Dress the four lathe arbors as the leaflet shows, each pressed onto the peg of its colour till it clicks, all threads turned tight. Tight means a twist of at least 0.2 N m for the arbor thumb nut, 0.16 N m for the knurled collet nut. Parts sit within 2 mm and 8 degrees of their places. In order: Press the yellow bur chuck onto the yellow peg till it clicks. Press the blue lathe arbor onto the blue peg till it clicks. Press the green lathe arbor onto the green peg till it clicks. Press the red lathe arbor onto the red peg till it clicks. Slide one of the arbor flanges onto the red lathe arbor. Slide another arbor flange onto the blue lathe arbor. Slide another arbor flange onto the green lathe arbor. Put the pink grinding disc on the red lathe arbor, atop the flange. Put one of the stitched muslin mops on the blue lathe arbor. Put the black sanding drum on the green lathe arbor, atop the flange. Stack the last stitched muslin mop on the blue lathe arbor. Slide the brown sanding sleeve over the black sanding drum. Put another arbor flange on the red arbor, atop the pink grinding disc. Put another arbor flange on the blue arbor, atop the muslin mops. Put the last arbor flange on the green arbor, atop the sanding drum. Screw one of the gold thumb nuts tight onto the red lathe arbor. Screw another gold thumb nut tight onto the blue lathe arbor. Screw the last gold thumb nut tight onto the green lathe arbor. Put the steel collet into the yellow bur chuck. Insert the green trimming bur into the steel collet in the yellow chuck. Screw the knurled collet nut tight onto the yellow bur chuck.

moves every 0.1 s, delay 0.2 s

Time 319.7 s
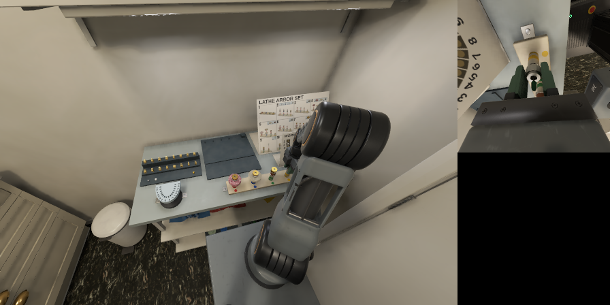C549 R573645354501600500520499402026e548539296

R500500499500543500510
R500500499500528500508
hold
hold
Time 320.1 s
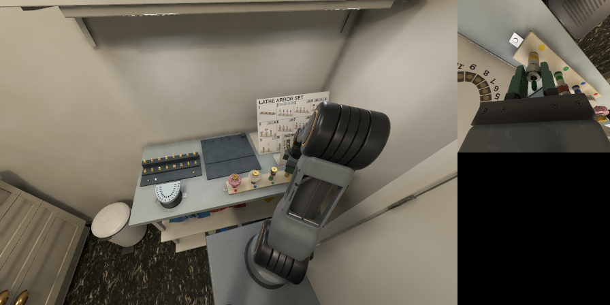C549 R573645354500600500456500410026e548539296

R500500500500497500500
R500500500500483500500
R500500500500467500500
R500500501500459500500
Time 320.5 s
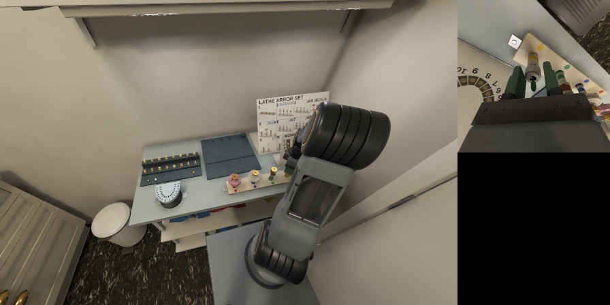C549 R573645354500600499452500412034e548539296

R500500501500458500500
R500500500500458500500
R500499500500460500500
R500499500500471500500
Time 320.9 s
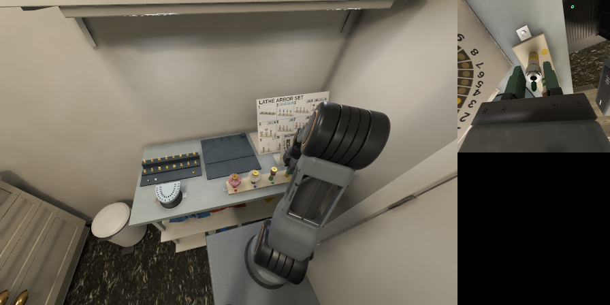C549 R573645354500600500502500400034e548539296

R500500500500483500500
hold
R500500500500498500500
R500500500
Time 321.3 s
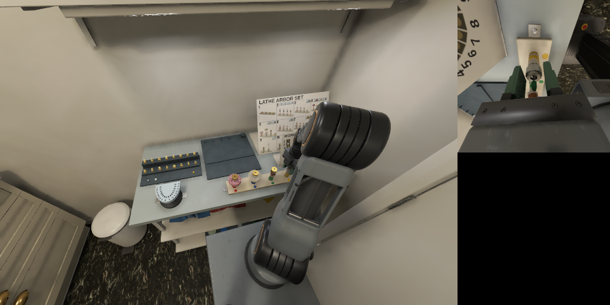C549 R573645354501600500544499410034e548539296

hold
R500498500
R500489500
R500478500
R500467499
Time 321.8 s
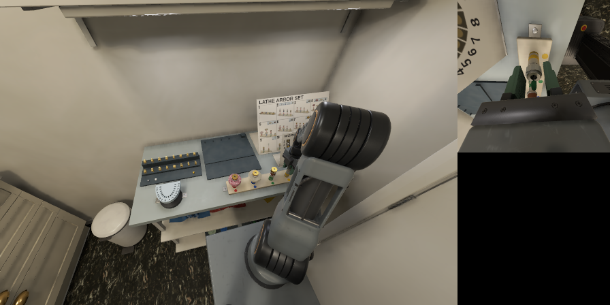C549 R573644354501600500546499411034e548539296

R500460499500500500526
R501458497
R501460495
R502469494
